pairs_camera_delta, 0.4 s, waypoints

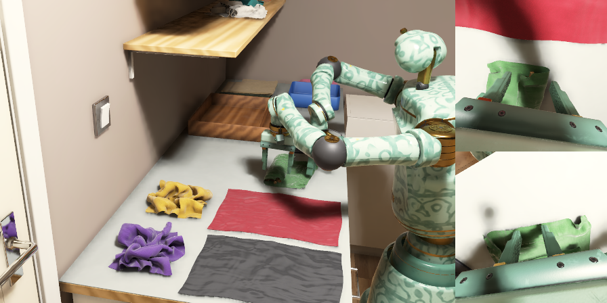R 287 60 1688, -9 91 40, -36 35 -87, 38. L 162 53 1612, -3 92 39, -95 -15 28, 72. Base. Camera 740, 3 -92 -39

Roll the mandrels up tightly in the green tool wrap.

R: position x=+0 y=+3 z=+2 rotation rx=+0.0 ry=-0.4 rz=-0.5 | L: position x=+0 y=+0 z=+0 rotation rx=+0.0 ry=-0.1 rz=+0.0 | base forward=+0 left=+0 turn_left=+0.0
